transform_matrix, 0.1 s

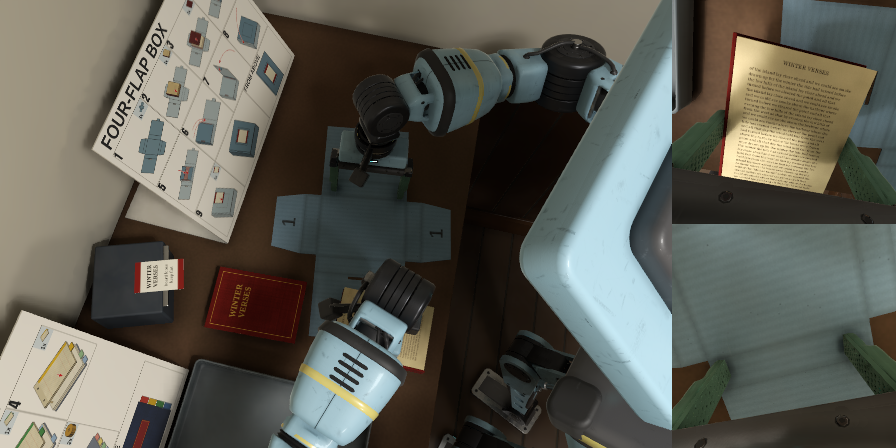R 554 -90 15, -8 16 -98, 88 47 0, 110. L 389 121 58, 0 -1 -100, 38 -93 1, 103. Base. Camera 361 326 943, 20 -32 -93, -82 -58 3
right matrix: -0.466 0.881 -0.082 0.554 0.867 0.474 0.156 -0.090 0.176 0.002 -0.984 0.015; gripper: 0.110
left matrix: 0.926 0.378 -0.002 0.389 0.378 -0.926 -0.010 0.121 -0.006 0.008 -1.000 0.058; gripper: 0.103
base: 0.000 0.000 0.000

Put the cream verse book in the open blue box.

right matrix: -0.431 0.899 -0.080 0.544 0.883 0.438 0.167 -0.076 0.185 0.001 -0.983 0.008
left matrix: 0.926 0.378 -0.002 0.389 0.378 -0.926 -0.011 0.121 -0.006 0.009 -1.000 0.058; gripper: 0.095
